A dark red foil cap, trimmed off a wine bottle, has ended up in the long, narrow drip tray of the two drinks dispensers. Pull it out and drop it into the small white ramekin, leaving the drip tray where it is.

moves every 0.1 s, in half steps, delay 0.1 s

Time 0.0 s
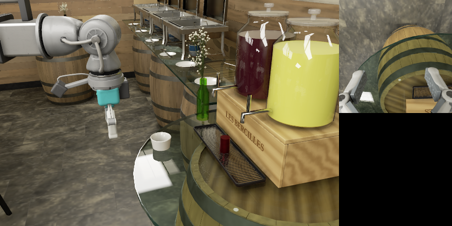C523 R467571396500600500475500597070e442522396

hold
R511500512503512496500
R534500525503528489500
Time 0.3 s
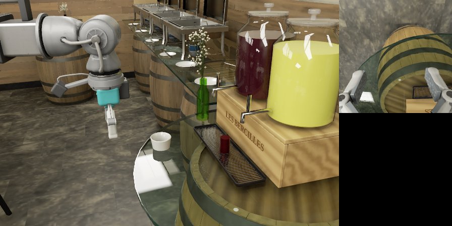C523 R467571396500600500476500597070e442522396

R556498544506550483500
R578496562514572476500
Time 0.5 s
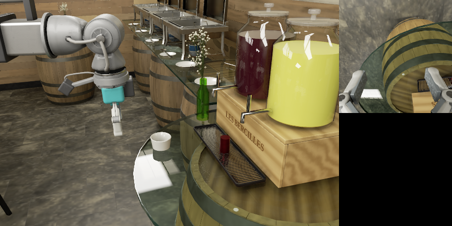C523 R472571399505600501490499599070e444522398

R588492577522582474500
R589488579527584474500
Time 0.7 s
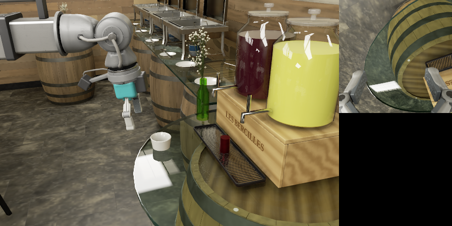C523 R483570409519598506527489596070e450522406

R584486582533582477500
R582480587540580478500
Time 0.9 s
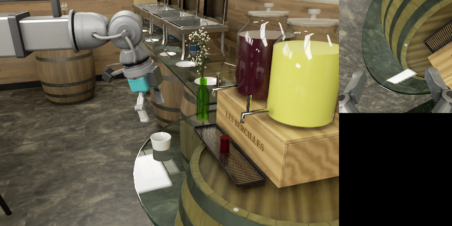C523 R493569418529595509553476581070e454522412

R578478587544578480500
R571476589549576485500
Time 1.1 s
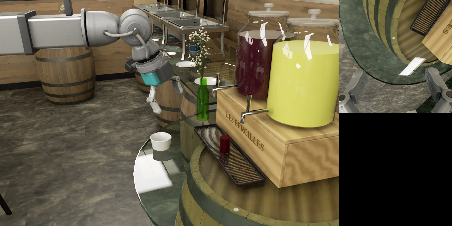C523 R500567425537592513568463564070e456522415

R571472591554574486500
R566470591558570489500
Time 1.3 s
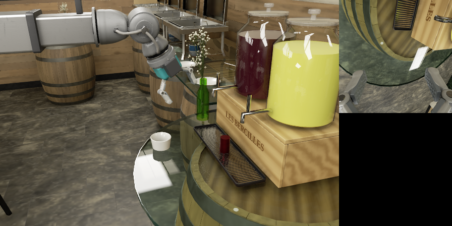C523 R508565435547587518580450534070e459522421

R565466594563568490500
R557466592565564494500
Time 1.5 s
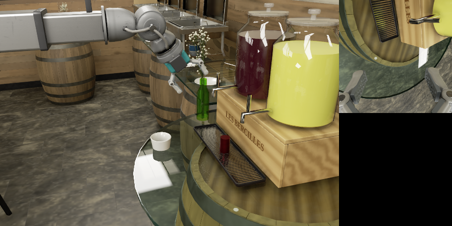C523 R515561445555580523582443500070e463522428

R550464596570560498500
R548462597572556499500
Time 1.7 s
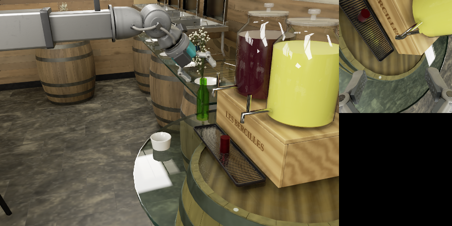C523 R521558455563573528577446467070e466522435

R545460594574552503500
R540458594578550505500
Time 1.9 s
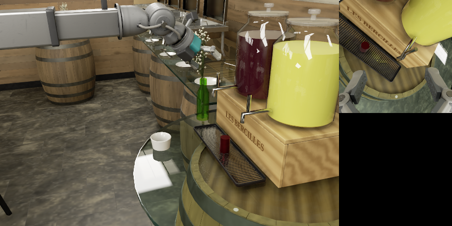C523 R527554466569565533567459438070e468522442

R534462579569542505500
R522472561553528505500
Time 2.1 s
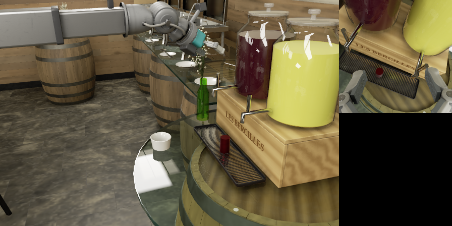C523 R531550476574556537555481418070e471522449

R511482537534516504500
R503490514514506501500
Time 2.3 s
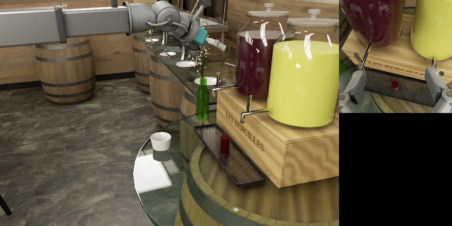C523 R533547483577550540546499411070e472522456

hold
hold
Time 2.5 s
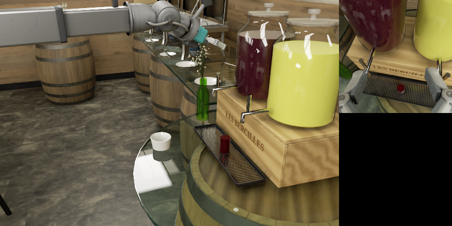C523 R534546483577549540546500411070e472522456

R499500498
hold
hold
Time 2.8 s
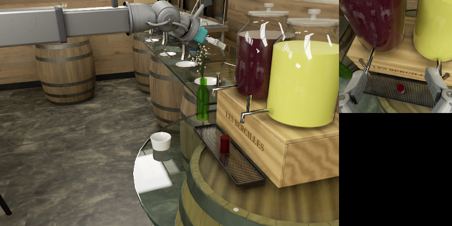C523 R533546483577550540546500411070e472522456

R502502499
R502510499e500512500
R500520500e500522500
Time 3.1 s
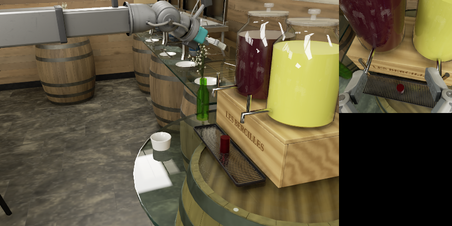C523 R534547483577550540546500411070e472522456

R500530500e498532501
R500536500e498538501
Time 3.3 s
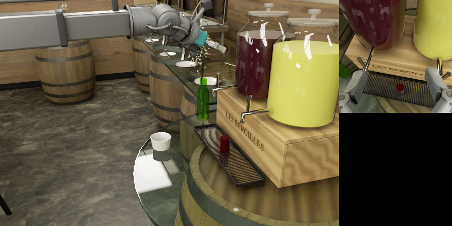C523 R534549483577550540546500411070e472524455

R500544500e500540500
R500550500e501542502
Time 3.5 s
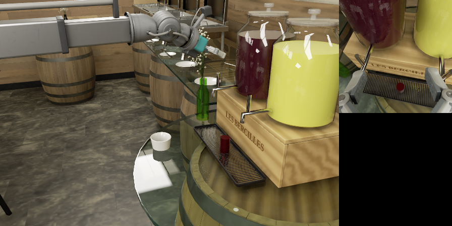C523 R534554483577550540546500411070e472528456

R500554500e501544502
R500554500e501544502
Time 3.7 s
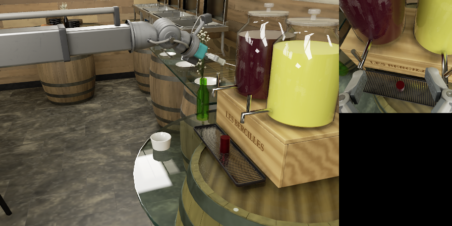C523 R534559483577550540546500411070e473533456

R500550500e498544501
R499548498e498542501
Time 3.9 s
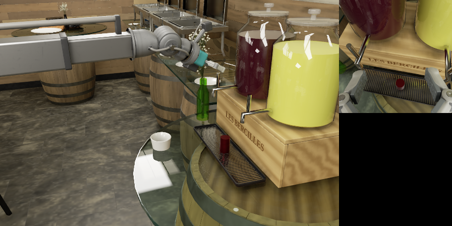C523 R534565483576551540546500411070e473538456

R497548499e498542501
R500550500e501544502
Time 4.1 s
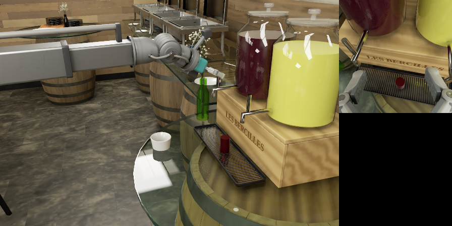C523 R534571482576551540546500411070e473546456

R500552500e501544502
R500550500e500542500
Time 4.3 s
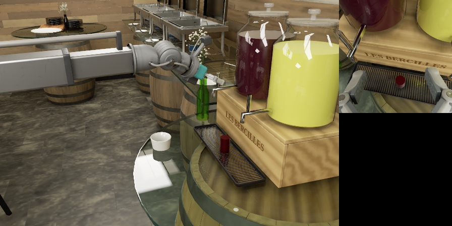C523 R534575483576551540546500411070e473548456

R500550500e500542500
R500550500e500542500
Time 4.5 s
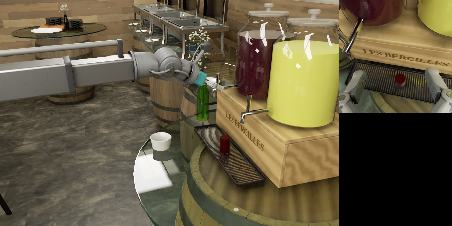C523 R534580483576551540546500411070e473553456

R500550500e500542500
R499550498e498544501
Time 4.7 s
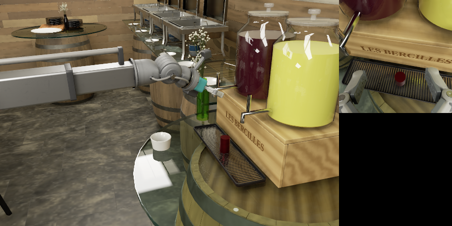C523 R534585483576551540546500411070e473558456

R500550500e500542500
R500550500e500544500
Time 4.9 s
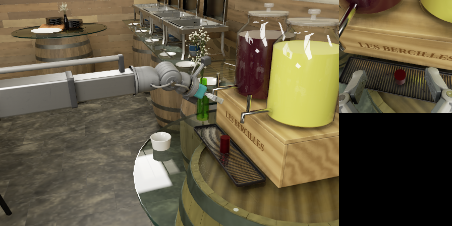C523 R534591483576551540546500411070e473566456

R500548500e498544501
R500548500e498544501
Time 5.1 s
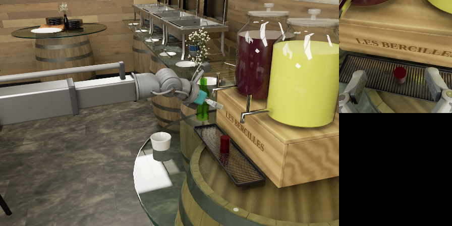C523 R534596483576551540546500411070e473571456

R500550500e498544501
R500550500e500544500
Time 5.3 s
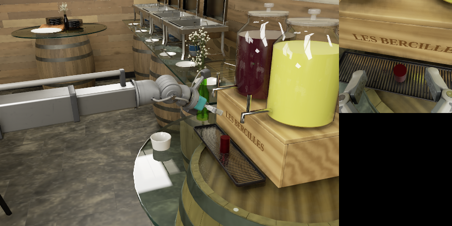C523 R534600483576551540546500411070e473573456

R499550498e498544501
R499548498e498542501
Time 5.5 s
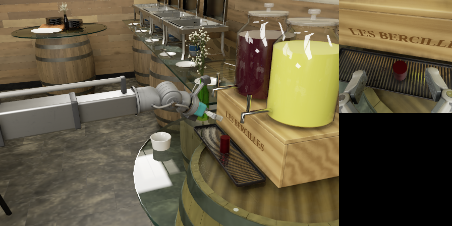C523 R534606483576551540546500411070e473581456

R500550500e498544501
R500550500e499544503
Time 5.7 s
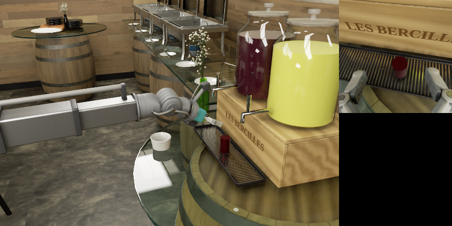C523 R534610482576551540546500411070e473583456

R498548501e498544501
R498544501e497544499
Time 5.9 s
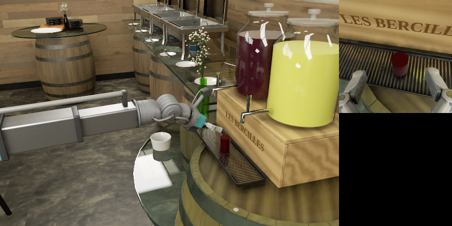C523 R534615483576551540546500411070e473588456

R500536500e497544499
R500528500e497532499
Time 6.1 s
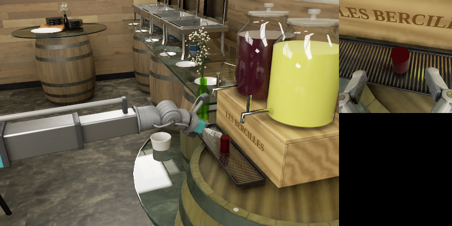C523 R534619483577550540546500411070e473593456

R500516500e498520501
R500506500e500508500
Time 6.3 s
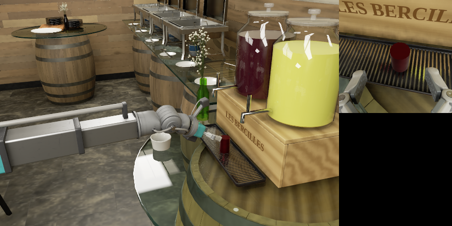C523 R534622483577549540546500411070e472597456

Re500502500
hold
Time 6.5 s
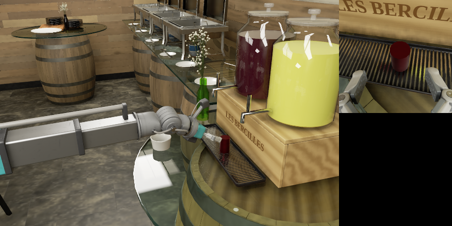C523 R534622483577549540546500411070e472598456

hold
R514508501497502504500
R525518504494502510488
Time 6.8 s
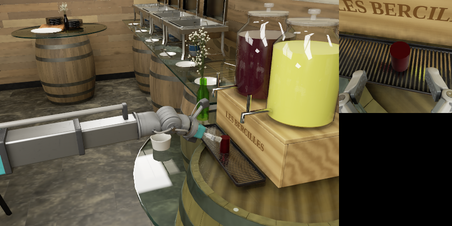C523 R534622483577550540546500411070e472598456

R537524509492500514500
R541526512493500516476
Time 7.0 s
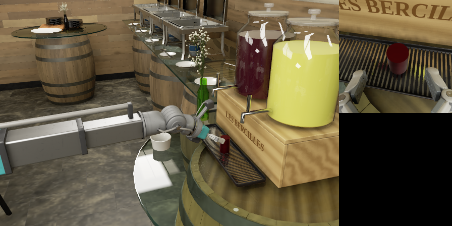C523 R537625483575555538545500411068e476598457

R532524512493500516500
R521520509493500513475
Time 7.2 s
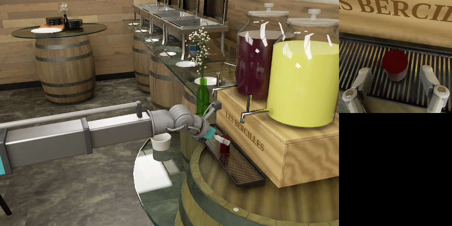C523 R542628485571560536545500411055e482598459

R513508507
R506502503499500503500
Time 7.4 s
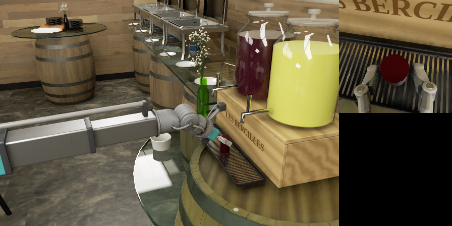C523 R544629486569564535545500411036e487598461

R502500499498500501496
hold
